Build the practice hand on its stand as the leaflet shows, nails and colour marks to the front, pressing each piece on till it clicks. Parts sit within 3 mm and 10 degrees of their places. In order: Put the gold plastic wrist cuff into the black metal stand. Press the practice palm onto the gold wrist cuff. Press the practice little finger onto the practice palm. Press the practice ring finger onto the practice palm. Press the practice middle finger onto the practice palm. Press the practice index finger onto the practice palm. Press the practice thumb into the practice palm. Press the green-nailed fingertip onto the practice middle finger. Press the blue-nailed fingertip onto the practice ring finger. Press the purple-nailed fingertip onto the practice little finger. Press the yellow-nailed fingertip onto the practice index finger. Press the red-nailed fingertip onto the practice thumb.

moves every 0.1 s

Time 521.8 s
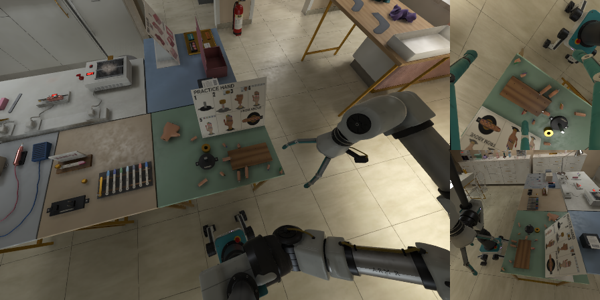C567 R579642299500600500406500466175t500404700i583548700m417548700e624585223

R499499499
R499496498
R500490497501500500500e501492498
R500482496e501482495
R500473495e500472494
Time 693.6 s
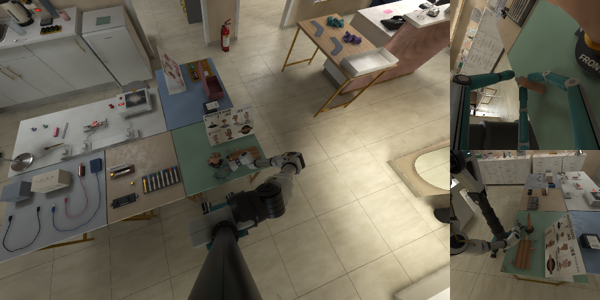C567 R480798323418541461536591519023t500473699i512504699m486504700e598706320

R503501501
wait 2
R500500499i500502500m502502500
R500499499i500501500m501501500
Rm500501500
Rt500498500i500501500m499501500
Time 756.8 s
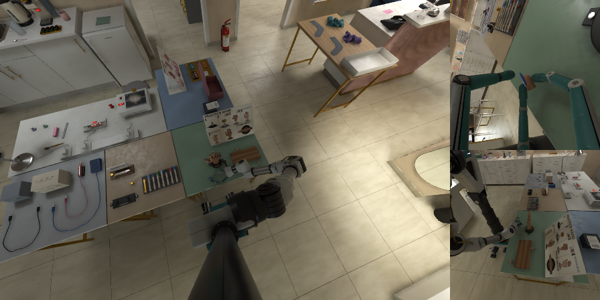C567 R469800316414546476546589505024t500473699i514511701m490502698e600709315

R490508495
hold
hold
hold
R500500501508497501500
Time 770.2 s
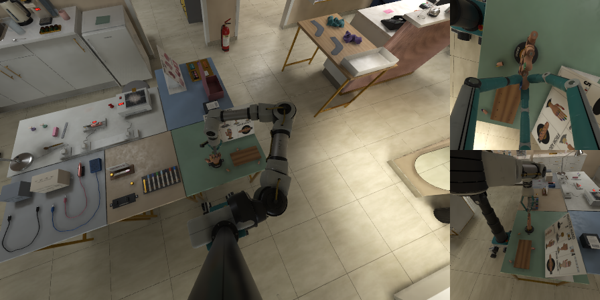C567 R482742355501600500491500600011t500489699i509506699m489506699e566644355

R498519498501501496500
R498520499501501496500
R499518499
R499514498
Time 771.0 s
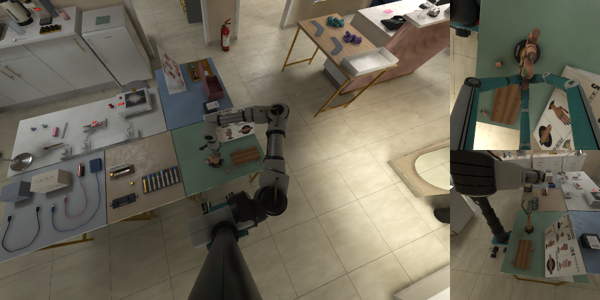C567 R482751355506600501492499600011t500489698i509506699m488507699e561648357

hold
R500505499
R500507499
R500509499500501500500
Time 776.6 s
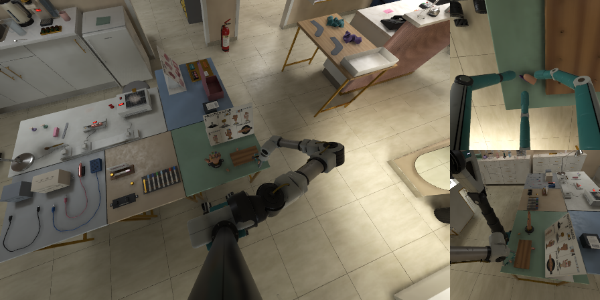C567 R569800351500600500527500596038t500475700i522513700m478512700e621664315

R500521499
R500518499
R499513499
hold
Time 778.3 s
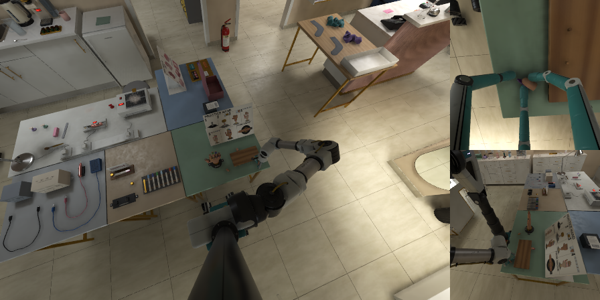C567 R569806351500600500527500596022t500475700i512505700m488505701e618666318

Ri487497496m512498497
Ri485498496m514500496
Ri485499495m515501495
hold
hold
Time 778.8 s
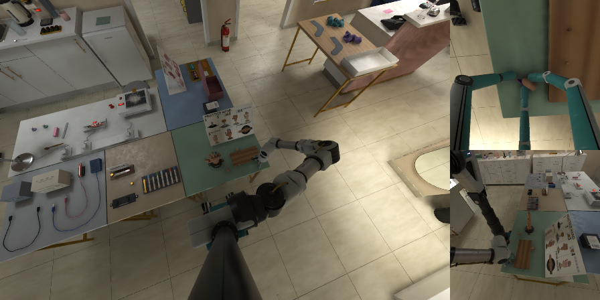C567 R569806351500600500527500596022t500475700i512506700m488506700e618666318

R498494498
R496489498500500501500
R485483494498503504500
R471479490496507507500
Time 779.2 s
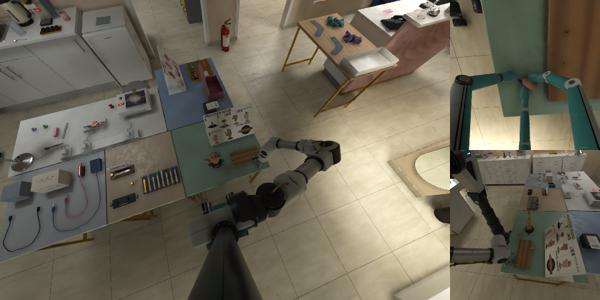C567 R568804351499600499527501596022t500475700i512506700m488506700e619666317

R454480484493511511500
R441482480491515514500
R432487476489516516500e493506509
R429490475487517517500e489509513
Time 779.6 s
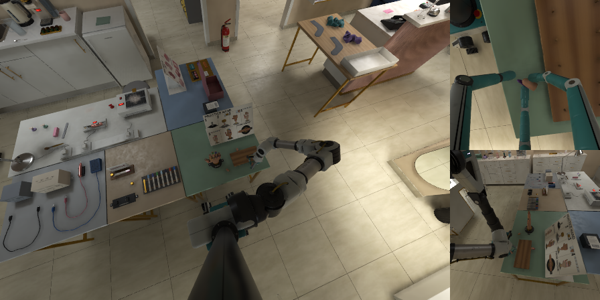C567 R551798345485599492540514591022t500475700i512506700m488506700e618666318

R427493475486517517500e486512516
R427495475485517517500e485517515
R427497475485516517500e483521515
R427498475484516516500e482524514
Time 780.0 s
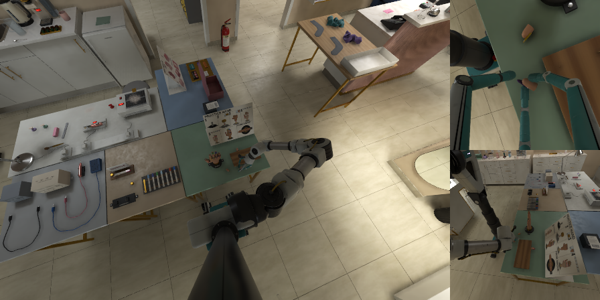C567 R527796336465592481551536578022t500475700i512506700m488506700e613671324

R427499475483516515500e480529513
R427500475482515515500e479533511
R427502474482515515500
R427504474482514514500
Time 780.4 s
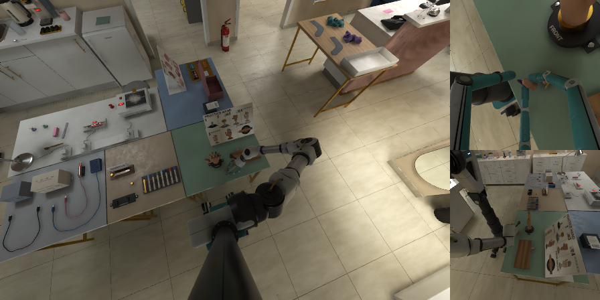C567 R502796328447580471555558560022t500475700i512506700m488506700e606680329

R426506474481514514500
R427509475480513513500
R434512476481511512500
R444515480484509510500
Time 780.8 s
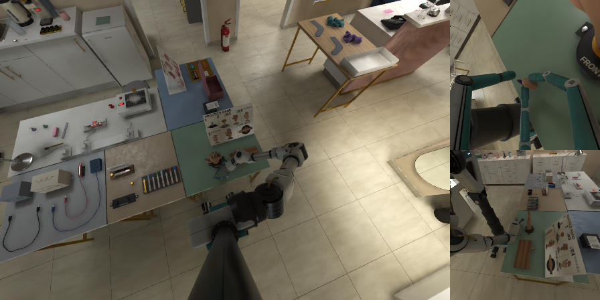C567 R478797320432564463552577537022t500475700i512506700m488507700e596696329

R461515485489507507500
R477513491494504505500
R490508495
hold
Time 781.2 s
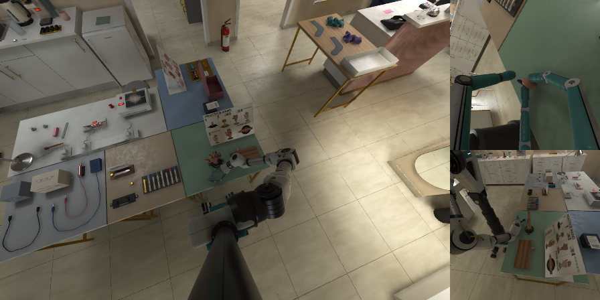C567 R468801316426555461549583526022t500475700i512506700m488507700e591707326

hold
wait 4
R500499499
R500500500
hold
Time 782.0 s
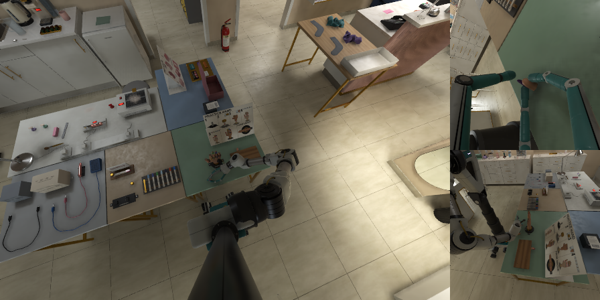C567 R468802316426555461548583526022t500475700i512506700m488507700e591708325

hold
hold
R499501499499502499500e501499500
R500504498498504499500e501500498
R501505499498505498500e502501497
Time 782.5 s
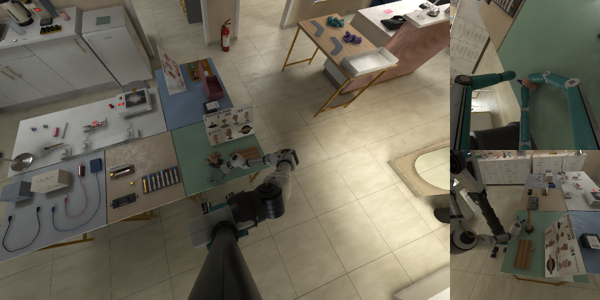C567 R468803317426555462549583525022t500475700i512506700m488507700e590708326

R503504499e504501496
R505503501e505501496
R507503502e505500496
R507502502e504500497
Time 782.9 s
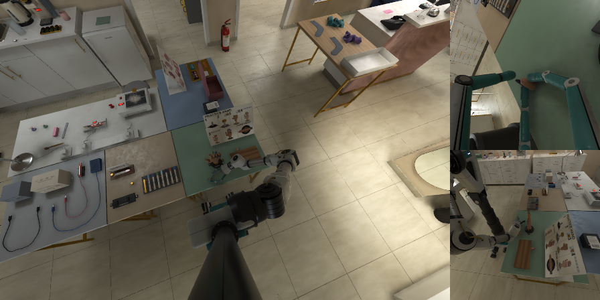C567 R469804317425555464551583522020t500475700i511504699m489506700e591708325

R506502502e504499497
Re503500498
hold
hold
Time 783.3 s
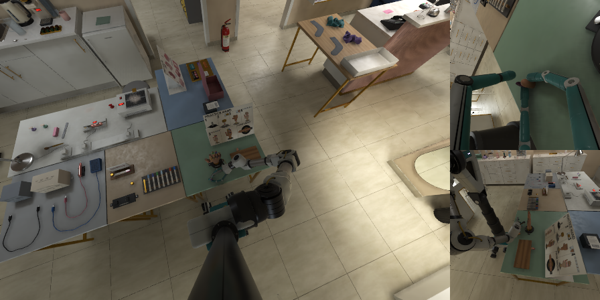C567 R471804318425555464551583522020t500475700i511503699m489506700e592708324

hold
Ri499502500m511500497
Ri500501500m504500499
R500499499i500501500m499500500
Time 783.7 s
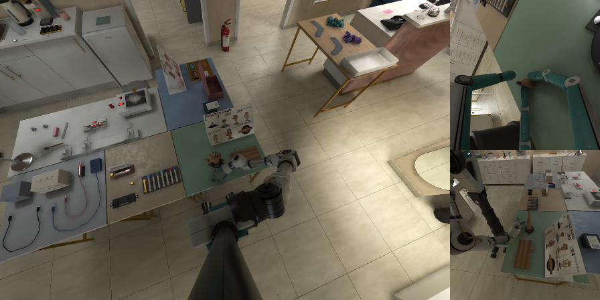C567 R471804318425556464551583522021t500475700i514503700m490506699e592708324

Rt500498500m497501500
R499498498505497498500t500497500i500502500
R497497497512493495500t500497500i501502500m498502500
R495496497521487491500t500496500i505504500m495504500
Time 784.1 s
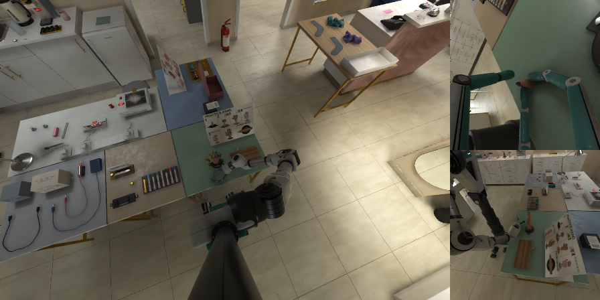C567 R471804318427559464552581527026t500472700i514505700m486507700e592706326

R494494496527482487500t500498500i508507500m492506500e474462544
R493494495530478485500t500501500e460454553
R494495495530475484500t500503500e444448557
R495497496529473483500t500504500i501502500m497503501e428444557
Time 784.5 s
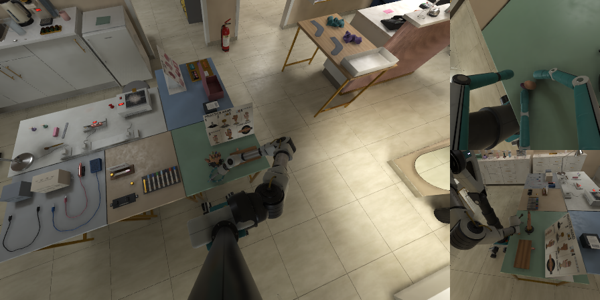C567 R470804316444577472552560560037t500472700i522511700m481510699e580693341

R496498498529470480500t500503500m496503501e424456545
R496499499530466477500t500502500m496504501e420466534
R495499500529463474500m496505501
R495499500527461472500m496506501
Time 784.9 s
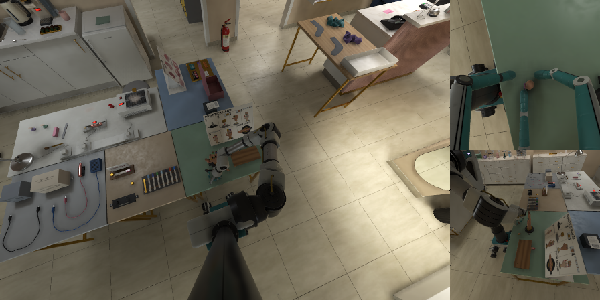C567 R471805316470594484534526590036t500475700i522513700m480510699e556681354

R495500500522465474500m496506502e414489507
R496500499516472479500m496505501e436498500
R497499498510482486500e464505497
Rm499500500
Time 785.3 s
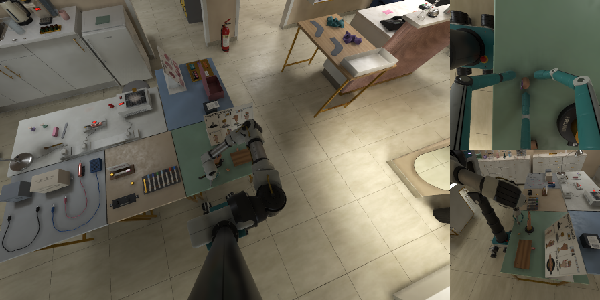C567 R472805317497600499505502600040t500475700i522513700m475516700e534679356

Rm502497500
Rm503497500
R500499499
Rm501499500
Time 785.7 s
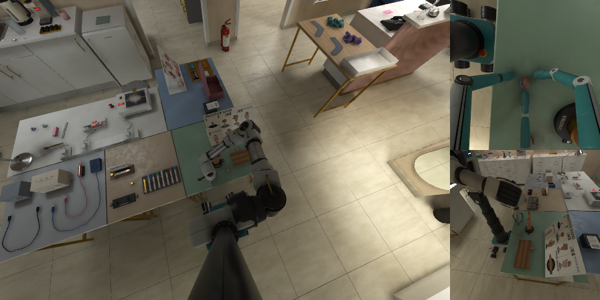C567 R472805317500600500502500600038t500475700i522513700m478513700e532679355

R500499499500499500500t500505500i495497500m504497500
R500499499500496500500m505497500
R500499500500494500500t500505500i495497500m505497500
Rt500505500i495497500m505497500
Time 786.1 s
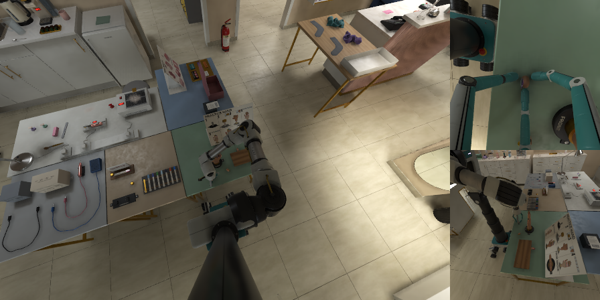C567 R472805318500600500498500600025t500481700i516509700m483510700e532679355

R500500499500497499500t500505500i495497500m505497500
Rt500505500i495497500m505497500
Rt500505500i495497500m505497500
Rt500505500i495497500m505497500
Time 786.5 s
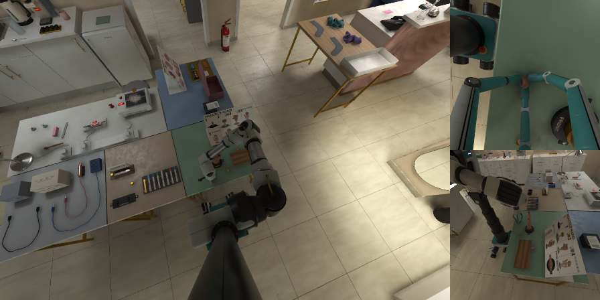C567 R472805318501600500496500600013t500487700i511506700m489507700e531679355

Rt500501500i499499500m501499500
R499496499t500506497i492495496m508495496
R499492499t500512495i484490492m516491492
R500480501t500517493i478487489m522488489
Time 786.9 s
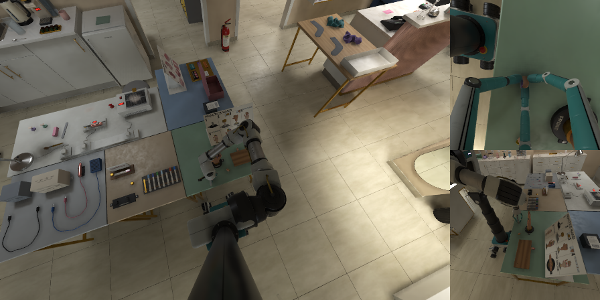C567 R472804317501600500496500600010t500488699i509506699m491506699e531678355

R502467504i479488490m521488491
R504452511500499500500t500512496i484491493m515491494
R506441516t500511497i485491494m514491495
R508433522i486490494m514491494
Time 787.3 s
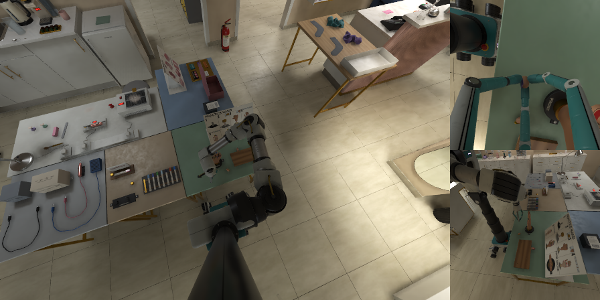C567 R474789321500600500496500600010t500488699i509506699m490506700e536669358

R510430526e534447505
R512430529t500513496i484489493m517490493
R512431531t500515495i482489492m519489492
R513432533t500516494i480487491m521488491
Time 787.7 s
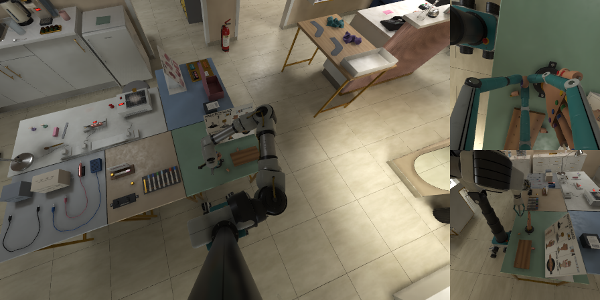C567 R478768331500600500495500600010t500488699i509506699m491506699e548653359

R514433535500499499500
R515436539
R517441542
R518456545e538478488
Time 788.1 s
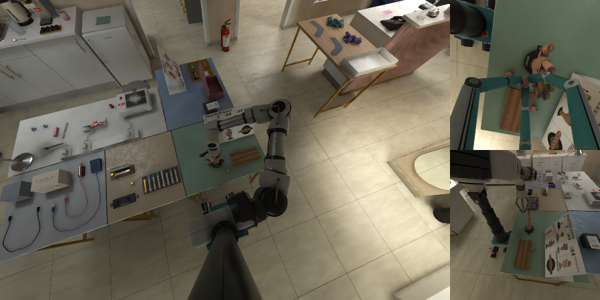C567 R483748344501600500495500600009t500488699i509505699m491506699e561641356

R519474546
R516494539
R511508529
R506512516
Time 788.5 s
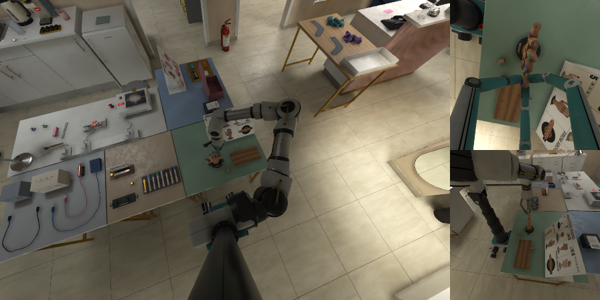C567 R487745356501600500495500600009t500488699i509505699m491506699e569638354

hold
hold
hold
hold
hold
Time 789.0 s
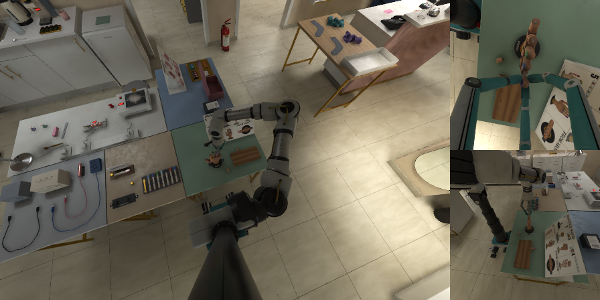C567 R488746357501600500495500600009t500488699i509505699m491506699e569640354

R500506498501498501500
R500512497501496503500
R501519497501496504500
R501520497501496504500
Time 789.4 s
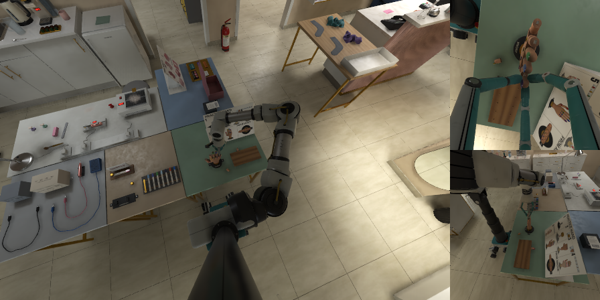C567 R488750357498600501491499600009t500488699i509505699m491506699e570641354

R501518498
R499513498m519487490
R499510498
R499506498
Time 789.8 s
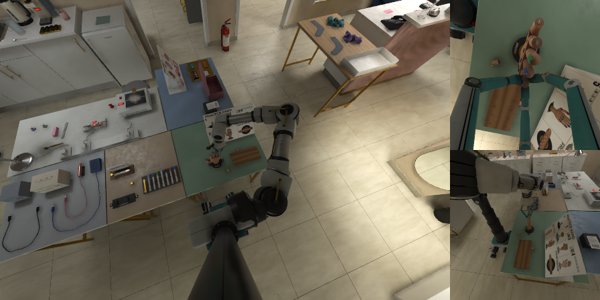C567 R488755357497600501489498599009t500488699i509506699m491505699e571644354

R500505498
hold
R500503499500500500500
Rm518488492
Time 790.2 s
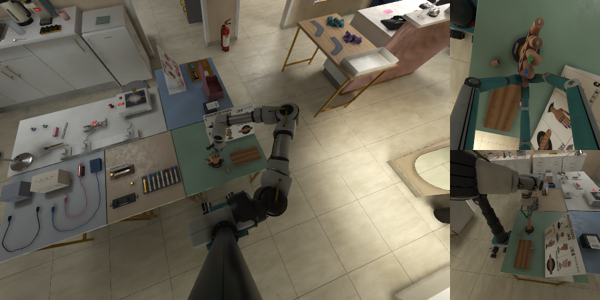C567 R488755357496600502489498599009t500488699i509506699m492505698e571645354

hold
hold
R500505499
R500507499
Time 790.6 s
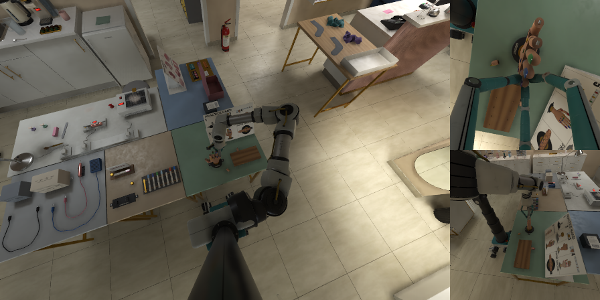C567 R488755357496600502489498599009t500488699i509506699m492505698e571645354

R500510498
R500511498500501500500
Ri480486490
hold
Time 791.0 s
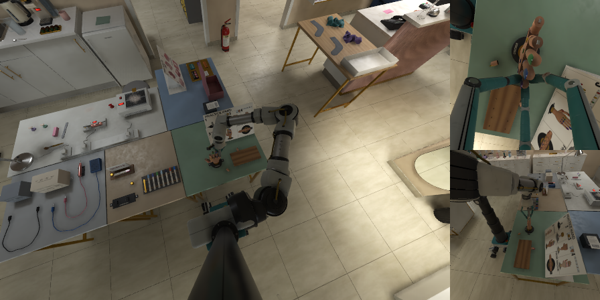C567 R488757358496600502490498600009t500488699i509506699m491505698e570646354

hold
R499503498
R499501498i481485491
R499498498
R499497498
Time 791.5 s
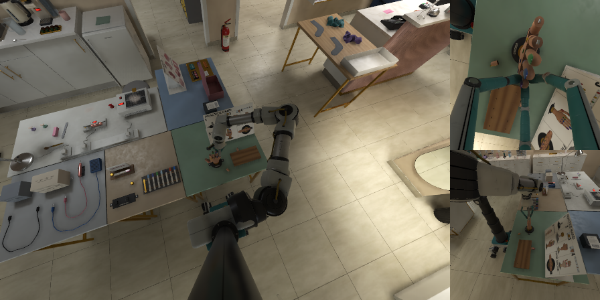C567 R488757358496600502490498600009t500488699i509506699m491505698e570646354

R499497498
hold
hold
Rt500511496i487488494m512492495
hold
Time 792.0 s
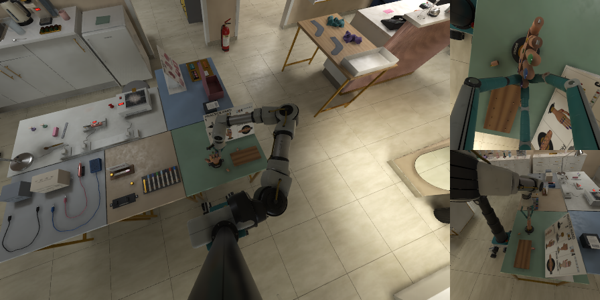C567 R488756357496600501490498600010t500488699i510505699m491505699e571646354

Rt500512496
hold
hold
R499498498
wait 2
R499500497t500506498i493495497m506495498e499498500
R499501497t500499500i500500501m501500500
Ri501500500m499500500
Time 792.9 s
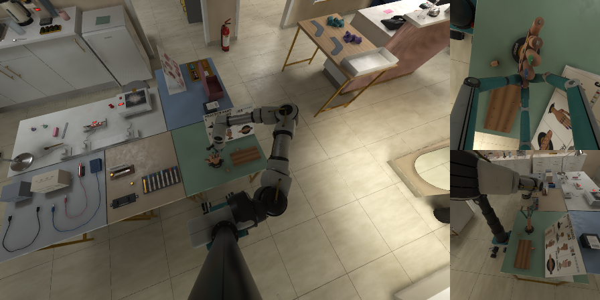C567 R488757357496600502490498600013t500487699i511506700m489507700e570645354

R499501498t500498500i501500500m499500500
Rt500498500i502500499m499500499
Rt500497500i502501499m498500499
Rt500496501i505503500m495503500
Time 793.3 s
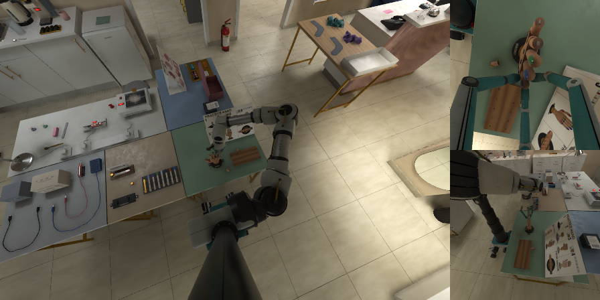C567 R488757357496600501490498600018t500484699i513507699m487507699e570645354

Rt500497500
Rt500498500
R500496499t500495500i504503500m496502500
R500491499t500494500i505503500m495503500
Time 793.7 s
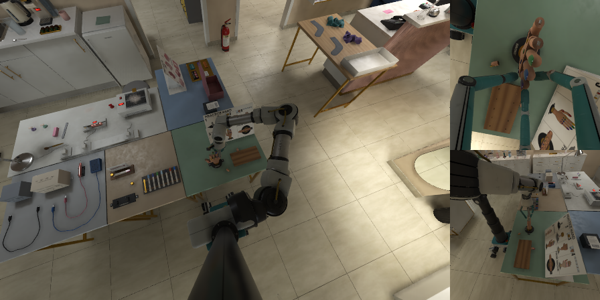C567 R488757357496600501490498600030t500478699i518511699m481511699e570645354

R500480498500499500500t500495500
R500466497500497500500
R503456494500493499500i501501500
R508451488500489499500
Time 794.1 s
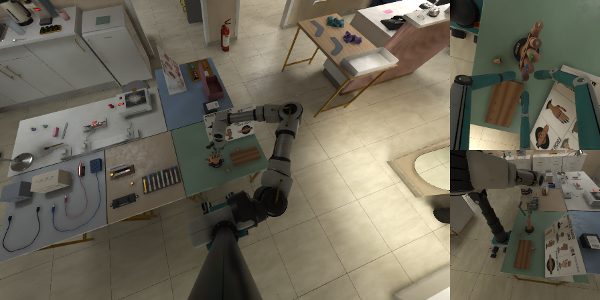C567 R489747356496600501486498599037t500475699i521512700m478513699e573642353

R515466480501485498500
R521493472500482498500e521495491
R524524470500480498500
R523548471500480498500
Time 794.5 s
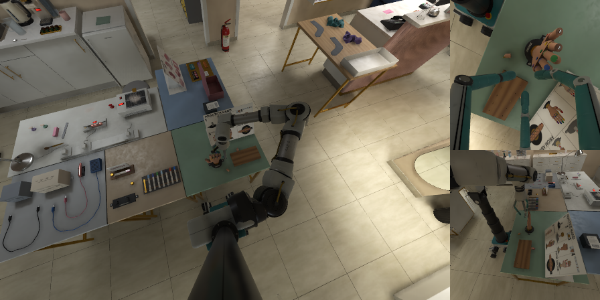C567 R495745349498600501467498594037t500475699i522513700m478513699e578639351

R520562474500480499500
R518569476500480499500e498532504
R516571477500479499500e497538504
R515573479500479499500
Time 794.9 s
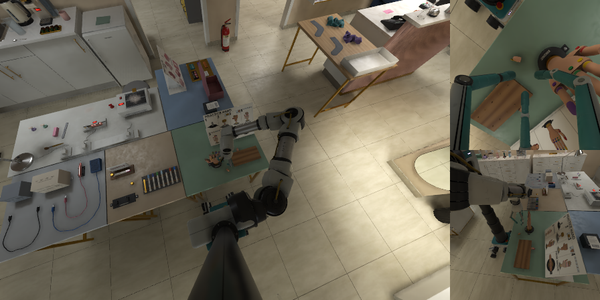C567 R501767341499600501446499584037t500475699i522513700m478513699e578648352

R514573481500480499500e497548501
R513573483500480499500e495548500
R511565485500482499500e497550496
R508552488500486499500e500541495
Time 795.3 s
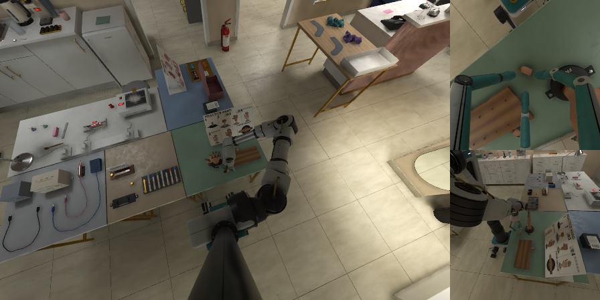C567 R505790336500600500430500571037t500475699i522513700m478513699e575664352

R505534492500491500500
R502518496501495500500
hold
hold
